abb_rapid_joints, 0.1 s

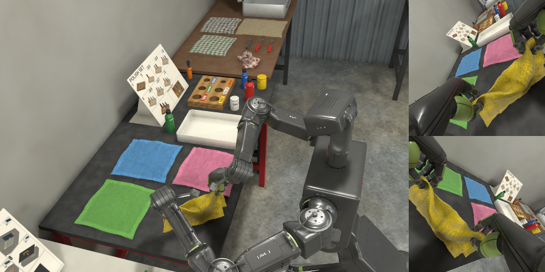R joints 109 -4 -95 98 -102 108 -52, 411 69 129, 4 -4 -100, 86 -51 6, 0, tips 20 45 122, 27 59 126, 4 53 123, -13 51 122, -28 53 110. L joints 82 52 -66 89 97 -69 -20, 548 213 132, 5 -4 -100, -57 82 -6, 0, tips 21 -44 122, 25 -61 126, 4 -57 124, -13 -53 122, -28 -55 109. Torso joints 340. Base. Camera 13 1019 1206, 33 -72 -61, -93 -37 -6
T_ROB_R: MoveAbsJ [109.0,-4.4,-95.2,98.1,-102.3,107.8,-51.7], vmax, fine, tool0;
T_ROB_R: g_MoveTo 0.0;
T_ROB_R: Set_thumb [19.7,45.4,121.9];
T_ROB_R: Set_index [27.1,59.4,126.1];
T_ROB_R: Set_middle [4.2,53.4,123.2];
T_ROB_R: Set_ring [-12.7,51.3,122.0];
T_ROB_R: Set_little [-27.9,53.3,109.6];
T_ROB_L: MoveAbsJ [82.0,51.8,-66.1,89.1,97.0,-68.9,-20.2], vmax, fine, tool0;
T_ROB_L: g_MoveTo 0.0;
T_ROB_L: Set_thumb [20.9,-44.4,122.1];
T_ROB_L: Set_index [24.6,-61.2,126.3];
T_ROB_L: Set_middle [3.9,-57.2,124.3];
T_ROB_L: Set_ring [-12.6,-53.1,121.9];
T_ROB_L: Set_little [-27.8,-54.8,108.9];
Set_torso [339.9];
Set_base [0.0,0.0,0.0];

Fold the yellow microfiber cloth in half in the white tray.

T_ROB_R: MoveAbsJ [108.9,-4.1,-95.4,98.1,-102.4,107.5,-52.0], vmax, fine, tool0;
T_ROB_R: Set_thumb [19.7,70.7,107.6];
T_ROB_R: Set_index [19.5,39.1,117.6];
T_ROB_R: Set_middle [4.4,49.1,120.8];
T_ROB_R: Set_ring [-12.7,51.2,122.0];
T_ROB_R: Set_little [-27.8,53.7,109.6];
T_ROB_L: MoveAbsJ [82.1,51.3,-66.3,88.6,96.9,-69.0,-20.3], vmax, fine, tool0;
T_ROB_L: Set_thumb [19.6,-70.9,107.5];
T_ROB_L: Set_index [20.1,-38.7,117.1];
T_ROB_L: Set_middle [4.2,-51.0,121.0];
T_ROB_L: Set_ring [-12.6,-53.5,122.0];
T_ROB_L: Set_little [-27.8,-54.7,108.9];
Set_base [11.0,-3.7,-2.2];
